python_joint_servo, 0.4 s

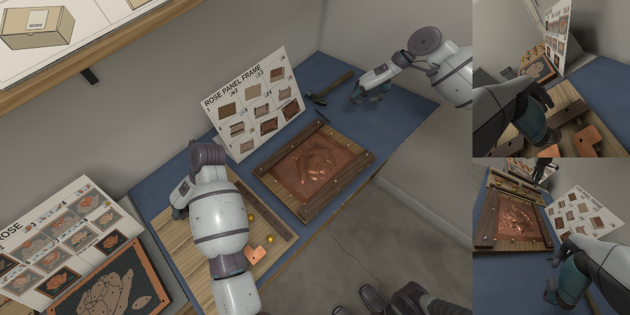R joints 33 32 -6 88 63 -86 -51, 681 -345 905, 0 0 -100, 53 85 1, 11, tips 24 36 133, 26 81 135, 8 54 93. L joints 45 29 -29 81 2 -114 106, 719 425 885, 4 3 -100, 13 -99 -3, 51, tips 22 -22 153, 30 -94 155, 6 -94 155. Torso joints 557. Base. Camera 341 328 1607, 52 -16 -84, -52 -84 -16
right.servo_j([0.580, 0.563, -0.097, 1.534, 1.106, -1.492, -0.882])
right.gripper.move(0.011)
right.move_thumb(0.024, 0.036, 0.133)
right.move_index(0.026, 0.081, 0.135)
right.move_middle(0.008, 0.054, 0.093)
left.servo_j([0.785, 0.513, -0.504, 1.417, 0.028, -1.997, 1.854])
left.gripper.move(0.051)
left.move_thumb(0.022, -0.022, 0.153)
left.move_index(0.030, -0.094, 0.155)
left.move_middle(0.006, -0.094, 0.155)
torso.move(0.557)
base.move(0.000, 0.000, 0.000)

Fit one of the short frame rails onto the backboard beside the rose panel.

right.move_thumb(0.024, 0.035, 0.133)
left.servo_j([0.788, 0.541, -0.540, 1.390, 0.093, -2.007, 1.897])
left.move_middle(0.006, -0.093, 0.154)
